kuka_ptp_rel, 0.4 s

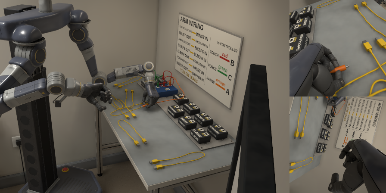R joints 96 58 -84 122 91 -51 -97, 461 -237 1053, 85 0 -53, 0 100 0, 23, tips 16 20 106, 16 74 107, 7 43 74, -10 40 66, -22 39 60. L joints 25 23 2 76 41 -98 -53, 468 244 817, -22 -27 -94, -77 64 0, 0, tips 18 -34 107, 19 -55 109, 7 -43 66, -10 -40 58, -21 -40 53. Torso joints 601. Base. Camera 928 -1258 1637, -27 86 -43, 95 31 3

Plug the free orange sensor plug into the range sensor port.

R: PTP_REL {A1 -0.07, A2 0.00, A3 0.00, A4 -0.04, A5 -0.04, A6 0.02, A7 0.03}
R: GRIP(23.6)
L: PTP_REL {A1 -1.09, A2 -3.73, A3 -2.37, A4 14.53, A5 -6.23, A6 2.87, A7 -0.05}
L: GRIP(0.0)
L: SET_thumb({thumb_x -0.2, thumb_y 1.6, thumb_z 0.7})
L: SET_index({index_x 0.0, index_y -1.0, index_z 0.7})
L: SET_middle({middle_x 0.0, middle_y -0.5, middle_z -1.9})
L: SET_ring({ring_x -0.9, ring_y -1.4, ring_z -1.6})
L: SET_little({little_x -0.3, little_y -0.9, little_z -1.0})
